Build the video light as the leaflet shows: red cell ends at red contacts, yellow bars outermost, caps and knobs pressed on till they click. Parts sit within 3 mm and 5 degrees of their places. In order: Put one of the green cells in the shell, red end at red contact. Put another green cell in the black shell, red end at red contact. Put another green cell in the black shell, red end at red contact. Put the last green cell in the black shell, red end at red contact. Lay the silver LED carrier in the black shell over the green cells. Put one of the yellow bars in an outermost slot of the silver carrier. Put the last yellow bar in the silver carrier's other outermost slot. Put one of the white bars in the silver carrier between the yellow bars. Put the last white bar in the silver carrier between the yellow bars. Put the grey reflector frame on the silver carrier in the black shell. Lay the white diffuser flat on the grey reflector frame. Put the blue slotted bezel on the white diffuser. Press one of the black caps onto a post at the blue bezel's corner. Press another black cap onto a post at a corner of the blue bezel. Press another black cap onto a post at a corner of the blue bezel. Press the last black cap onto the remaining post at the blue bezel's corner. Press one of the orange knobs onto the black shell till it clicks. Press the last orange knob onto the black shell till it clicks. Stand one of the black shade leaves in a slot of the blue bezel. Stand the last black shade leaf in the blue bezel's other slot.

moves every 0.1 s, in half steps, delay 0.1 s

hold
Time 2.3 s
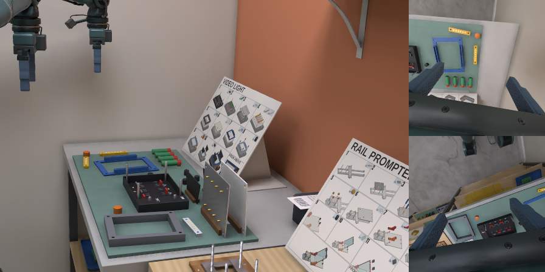C516 R397576598500600499484501599110e392534525 L422582710501600501485500599110e367513661

Le496494507
Le490486517
Le485482522
hold
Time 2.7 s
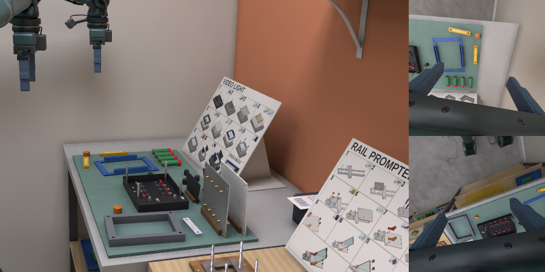C516 R397576598500600499484501599110e392534525 L422582710501600501485499599110e366511663

hold
hold
hold
B501498500
B503495499
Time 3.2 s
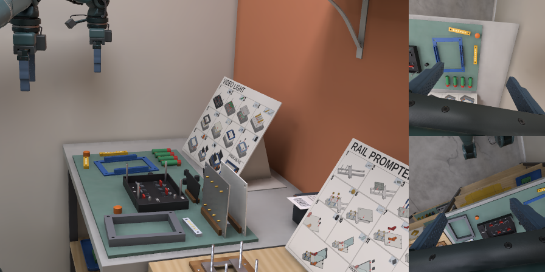C516 R397576598500600499484501599110e392534525 L422582710501600501485499599110e365510664

B506491498
B508487498
B510484498
B512480497
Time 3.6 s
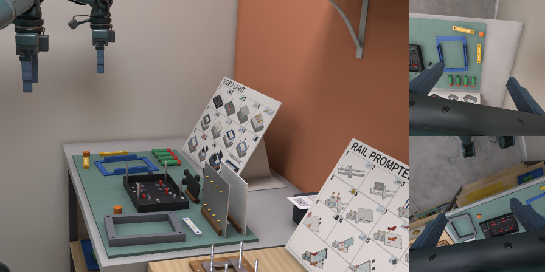C516 R401576594500600499484501599110e394534522 L426582706501600501485500599110e368510661

B515477496
B516474495
B518471495
B519468495
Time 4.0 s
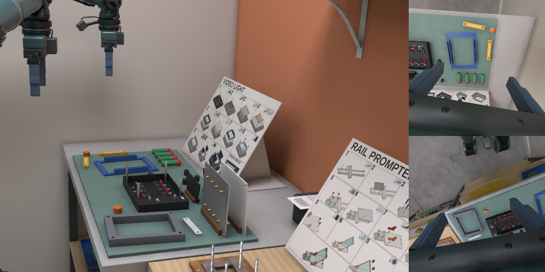C516 R408576584500600499485501599110e400534513 L435582696501600501486500599110e375510652

B521466495
B522464494
B523463494
B524461494
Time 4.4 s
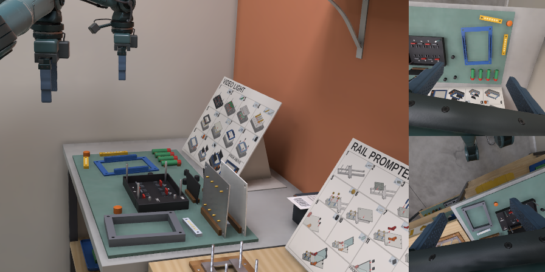C516 R420576568500600499487501599110e411534495 L448582679501600501488500599110e390510635

B525461494
B525460493
B525460493
B525459493
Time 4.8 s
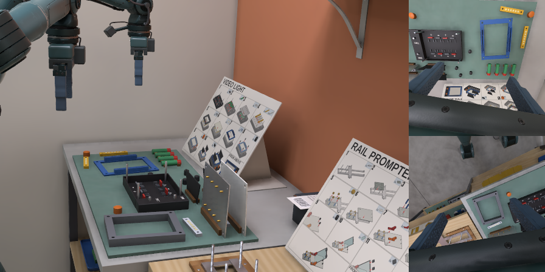C516 R432576551499600499489501599110e422534478 L462582661501600501490500599110e403510618

B525460494
B524461494
B523462494
B522464494
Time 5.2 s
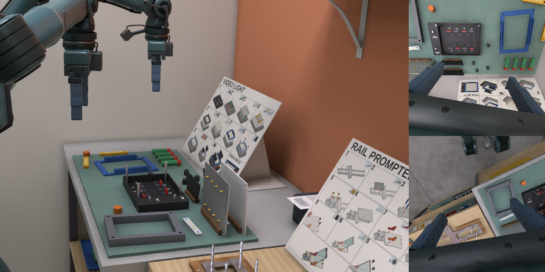C516 R442576536499600499491501600110e430534465 L474582646501600501492499600110e412510606

B521466494
B520468495
B519470495
B517473496
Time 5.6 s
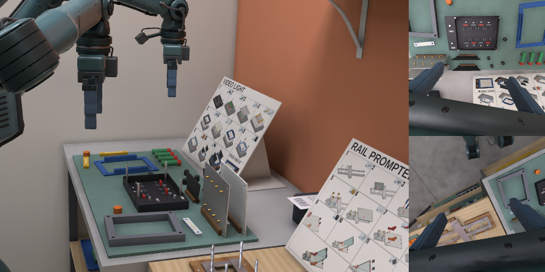C516 R451576521499600499492501600110e438534450 L485582631501600501493499600110e423510591

B515476496
B512479497
B510483497
B509486497
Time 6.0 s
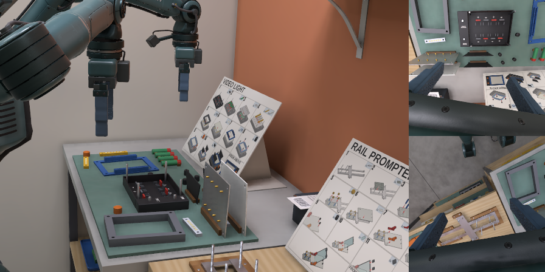C516 R458576511499600499493501600110e444534439 L493582620501600501494499600110e431510581

B507490498
B504494499
hold
hold
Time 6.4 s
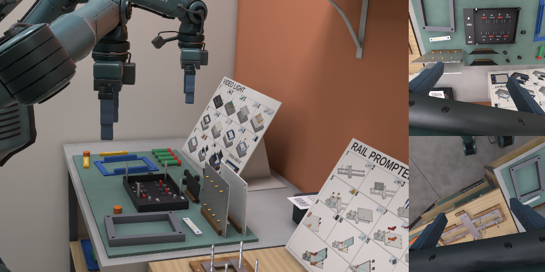C516 R460576507499600499494500600110e447534435 L496582616501600501495499600110e434510576

hold
hold
hold
R500480485500508500500 L500498508501516498500e503504495
R502458467500516500500 L499498521503534495460e500500502
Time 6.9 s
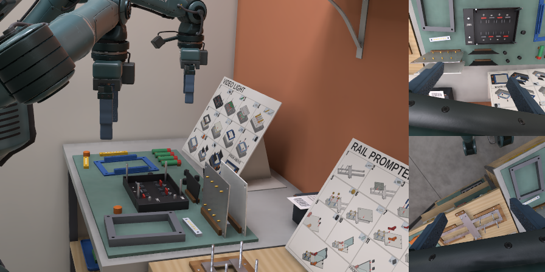C516 R460576507499600499494501600110e447534435 L496582616501600501495499600110e434510576

R505446439500524500500 L496504542504552493460e497492519
R506446418500528500500 L490512560504562493460e501494529
R508448407500528500500 L486522576506566492460e509500529
R508454403498528500500e438498452 L484528584508566492460e513504534
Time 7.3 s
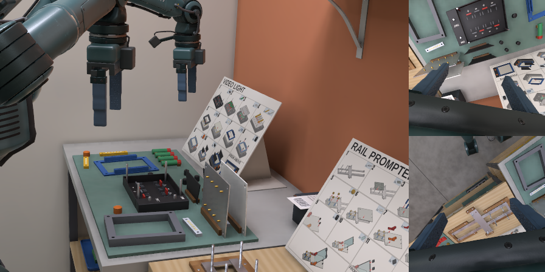C516 R461566496500600500510500600110e440533427 L495583624506600502528496596089e434509579

R507464405498530500500e431490457 L482532591510568491460e516506539
R505474414498530499500e437496462 L480536594511568493460e519512543
R505490437498524499500e456502474 L479538596513566493466e524518546
R505504462498516500500e475504484 L479542598513566493500e523522552
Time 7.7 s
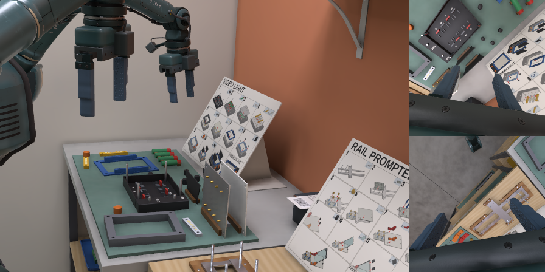C516 R462558476500600499530501595110e427533418 L491589642512599504569488571053e438511587

R502508485e488502493 L478544602515566494500e517518566
R500504498500502500500 L478546602517566494500
L478548600517566494500
R500500500 L478550600517566496500
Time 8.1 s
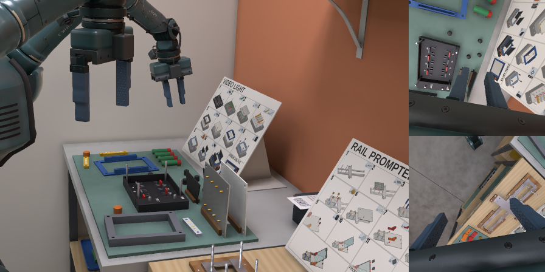C516 R463559471500600499537501593110e423534416 L487598663519598507593480531028e440514601

L477550599519566495500
L479552598521566495500
L481552596521564495500
L479556596522562497500
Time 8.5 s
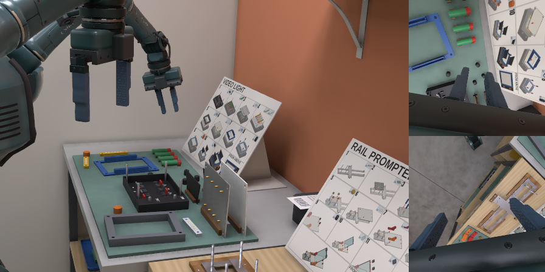C516 R463559471500600499537501593110e423534416 L482609684526596509595476482028e436518624

L480560594524562496500
L480562594526564498500
L483564589526564498500e475572574
L484568583526562498500e489582561
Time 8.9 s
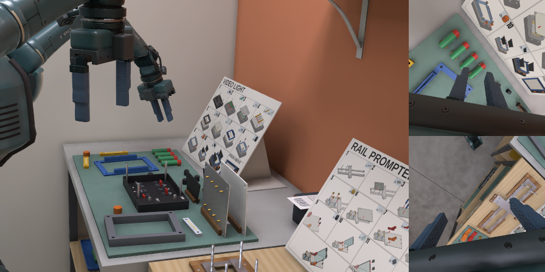C516 R463559471500600499537501593110e423534416 L478621704532594511577481439028e429529644

L489572571526560498500e495584547
L492572558526554498500e499582537
L495560538520542499500e505568521
L499544519514530499500e512550507
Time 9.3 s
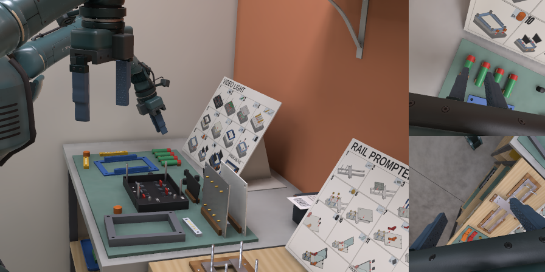C516 R463559472500600499537501593110e423534416 L475638721539591513540496409028e427550655

L505522505508516498500e512526499
hold
L502500500
hold
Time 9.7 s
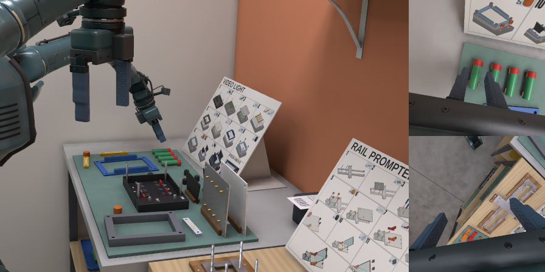C516 R463559471500600499537501593110e423534416 L475642722541590514531501405028e429553655

L500504498
L500518498
L497532497
L498538499
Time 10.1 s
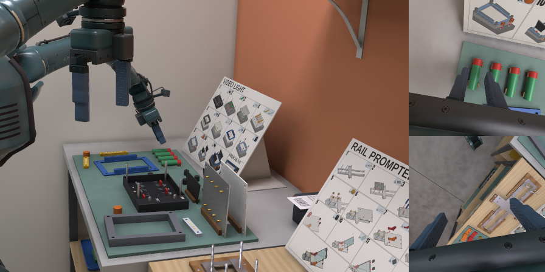C516 R463559471500600499537501593110e423534416 L475645722541590514531501405028e429554655

L500536498
L500532500500502498500
L500526500
L500516500500500500500
